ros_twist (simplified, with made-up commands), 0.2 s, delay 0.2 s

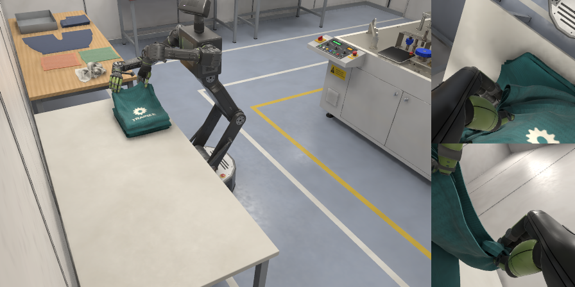R 549 -81 171, 42 64 -65, -2 72 70, 2, tips 14 35 125, 22 52 126, 3 51 128, -13 47 122, -28 49 109. L 372 -68 167, 41 65 -64, -2 71 70, 2, tips 15 -35 126, 22 -54 126, 4 -51 126, -13 -47 121, -28 -49 109. Base. Camera 993 2036 1274, -39 -72 -58, -89 46 2

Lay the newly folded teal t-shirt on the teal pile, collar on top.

right_twist: {linear: {x: -0.001, y: -0.022, z: -0.062}, angular: {x: 0.10, y: 0.01, z: 0.00}}
right_gripper: {position: 0.000}
right_thumb: {thumb_x: 0.000, thumb_y: 0.000, thumb_z: 0.000}
right_index: {index_x: 0.000, index_y: 0.000, index_z: 0.000}
right_middle: {middle_x: 0.000, middle_y: 0.000, middle_z: 0.000}
right_ring: {ring_x: 0.000, ring_y: 0.000, ring_z: 0.000}
right_little: {little_x: 0.000, little_y: 0.000, little_z: 0.000}
left_twist: {linear: {x: 0.000, y: -0.019, z: -0.059}, angular: {x: 0.11, y: -0.01, z: 0.01}}
left_gripper: {position: 0.000}
left_thumb: {thumb_x: 0.000, thumb_y: 0.000, thumb_z: 0.000}
left_index: {index_x: 0.000, index_y: 0.000, index_z: 0.000}
left_middle: {middle_x: 0.000, middle_y: 0.000, middle_z: 0.000}
left_ring: {ring_x: 0.000, ring_y: 0.000, ring_z: 0.000}
left_little: {little_x: 0.000, little_y: 0.000, little_z: 0.000}
cmd_vel: {linear: {x: 0.000, y: 0.000}, angular: {z: 0.00}}
